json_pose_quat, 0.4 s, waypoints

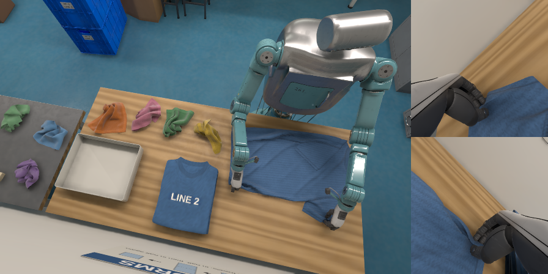R 589 -252 796, 0 0 -100, 100 0 0, 11, tips 15 36 123, 21 60 124, 4 63 125. L 673 224 795, 1 0 -100, -100 0 -1, 9, tips 15 -36 123, 21 -59 124, 4 -61 124. Base. Camera 817 -358 1982, -36 -8 -93, -20 98 -1
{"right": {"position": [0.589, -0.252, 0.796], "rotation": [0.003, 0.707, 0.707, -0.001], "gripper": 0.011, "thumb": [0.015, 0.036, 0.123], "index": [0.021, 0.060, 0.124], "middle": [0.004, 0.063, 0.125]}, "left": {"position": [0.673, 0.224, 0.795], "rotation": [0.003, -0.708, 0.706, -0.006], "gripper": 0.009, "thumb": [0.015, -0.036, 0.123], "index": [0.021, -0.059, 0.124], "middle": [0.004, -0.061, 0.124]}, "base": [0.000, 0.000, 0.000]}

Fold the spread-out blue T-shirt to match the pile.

{"right": {"position": [0.590, -0.253, 0.791], "gripper": 0.000, "thumb": [0.020, 0.069, 0.107], "index": [0.019, 0.038, 0.115], "middle": [0.005, 0.050, 0.120]}, "left": {"position": [0.672, 0.224, 0.790], "rotation": [0.000, -0.708, 0.706, -0.002], "gripper": 0.004, "thumb": [0.016, -0.042, 0.121], "index": [0.020, -0.057, 0.123], "middle": [0.004, -0.059, 0.123]}}
